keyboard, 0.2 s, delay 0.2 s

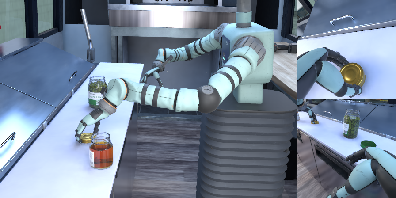R 31 476 1551, 19 77 -61, -96 0 -30, 80, tips 13 -7 104, 18 85 106, 3 86 105. L -203 505 1064, -22 95 21, 70 0 71, 52, tips 13 -8 104, 17 -73 105, 3 -72 105. Camera 1434, 1 33 95, 100 -2 0

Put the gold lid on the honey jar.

L> d9 r11 w16 e1 x15
